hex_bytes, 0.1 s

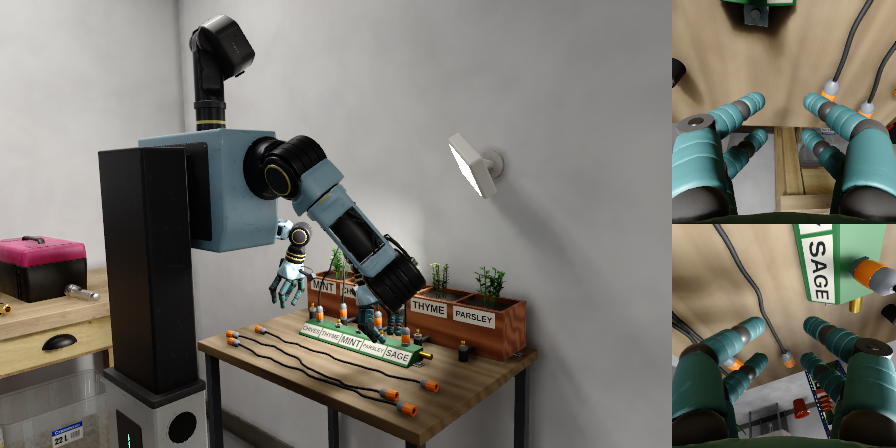R 111 409 1176, 29 95 -13, 85 -19 49, 31, tips 19 -23 131, 19 24 131, -19 23 131, -19 -23 131. L -171 411 1520, -27 96 12, -59 -7 -80, 31, tips 18 24 131, 19 -24 131, -19 -23 131, -19 24 131. Base. Camera 1305, 0 11 99, 100 2 0

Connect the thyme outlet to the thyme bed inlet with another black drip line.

7298018BF803710739B958008008008008008008008008008008008008018BC85A83D6D5828B8E800800800800800800800800800800800800800800800
